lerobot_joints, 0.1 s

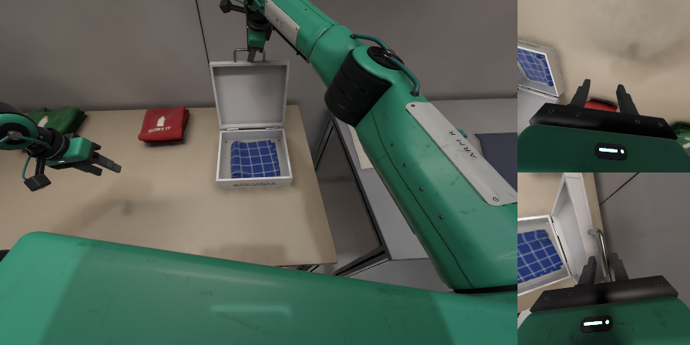R joints 93 -16 -76 21 -103 69 -66, 841 141 1140, 41 25 -88, 88 16 45, 30. L joints 55 106 -66 130 -88 59 -144, 386 470 1023, 25 -16 -96, -16 97 -20, 51. Torso joints 693. Base. Head 8 55. Camera 125 13 1473, 57 8 -82, 14 -99 0
{"right_j1.pos": 93.4, "right_j2.pos": -16.4, "right_j3.pos": -76.2, "right_j4.pos": 20.8, "right_j5.pos": -103.4, "right_j6.pos": 68.9, "right_j7.pos": -65.7, "right_grip.pos": 27, "left_j1.pos": 55.1, "left_j2.pos": 105.7, "left_j3.pos": -66.5, "left_j4.pos": 129.9, "left_j5.pos": -87.5, "left_j6.pos": 59.4, "left_j7.pos": -144.3, "left_grip.pos": 46, "t1.pos": 692.9, "forward.pos": 0.0, "left.pos": 0.0, "turn_left.pos": 0.0, "pan.pos": 7.9, "tilt.pos": 55.0}

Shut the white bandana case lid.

{"right_j1.pos": 93.2, "right_j2.pos": -16.3, "right_j3.pos": -76.4, "right_j4.pos": 21.0, "right_j5.pos": -103.6, "right_j6.pos": 68.4, "right_j7.pos": -65.6, "right_grip.pos": 25, "left_j1.pos": 55.1, "left_j2.pos": 105.7, "left_j3.pos": -66.4, "left_j4.pos": 129.8, "left_j5.pos": -87.5, "left_j6.pos": 59.4, "left_j7.pos": -144.3, "left_grip.pos": 46, "t1.pos": 692.7, "forward.pos": 0.0, "left.pos": 0.0, "turn_left.pos": 0.0, "pan.pos": 7.9, "tilt.pos": 55.0}
